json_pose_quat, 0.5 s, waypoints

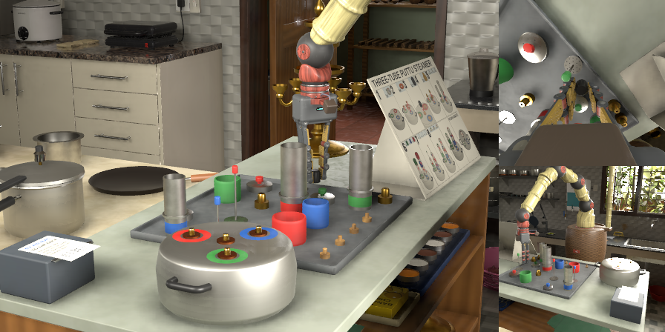R 673 -129 59, -1 0 -100, -59 -80 0, 26. Base. Camera -153 1505 571, 50 -82 -26, -85 -52 -1
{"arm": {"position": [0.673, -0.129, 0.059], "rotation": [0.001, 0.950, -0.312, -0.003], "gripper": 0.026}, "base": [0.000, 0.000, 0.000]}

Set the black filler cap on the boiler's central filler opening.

{"arm": {"position": [0.716, -0.045, 0.129], "rotation": [0.002, 0.979, -0.205, -0.005], "gripper": 0.016}}
